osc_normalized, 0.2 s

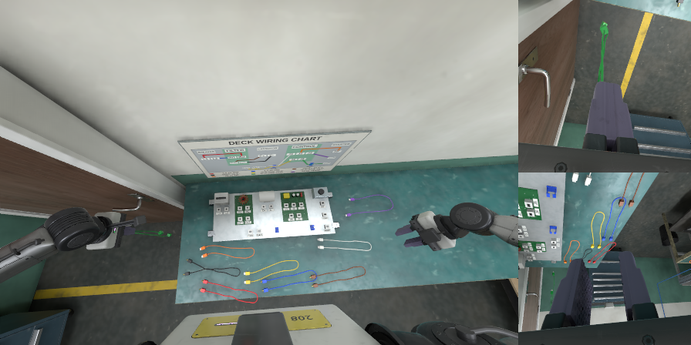R 193 -484 344, -21 45 -87, -90 -43 0, 28. L 267 423 360, 0 0 -100, -100 -1 0, 0. Base. Head -4 69. Camera 216 -4 953, 36 -2 -93, -6 -100 0

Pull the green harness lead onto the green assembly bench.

[0.000, 0.000, 0.000, 0.000, 0.000, 0.000, 0.40, 0.000, 0.000, 0.000, 0.000, 0.000, 0.000, 1.00, 0.000, 0.000, 0.000, 0.000, 0.000]
